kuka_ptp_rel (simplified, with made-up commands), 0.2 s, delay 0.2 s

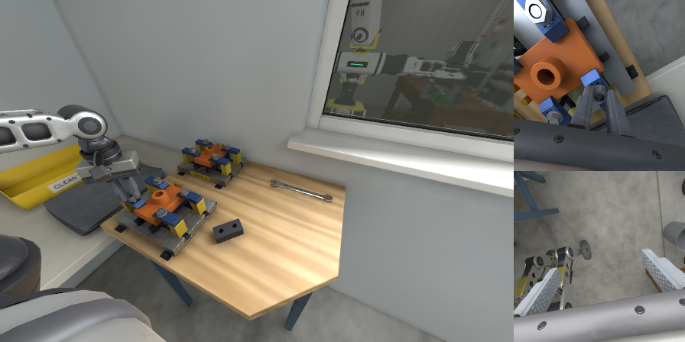R joints 117 100 -94 124 -81 111 -150, 269 -419 206, 0 0 -100, -7 -100 0, 110. L joints 58 110 -67 114 96 -79 -130, 269 498 112, 0 0 -100, -69 72 0, 18. Torso joints 429. Base. Camera 118 37 455, 71 34 -61, 43 -90 0

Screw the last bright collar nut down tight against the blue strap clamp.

L: PTP_REL {A1 -0.11, A2 0.33, A3 0.08, A4 0.36, A5 -0.14, A6 0.26, A7 -11.71}
L: GRIP(0.0)
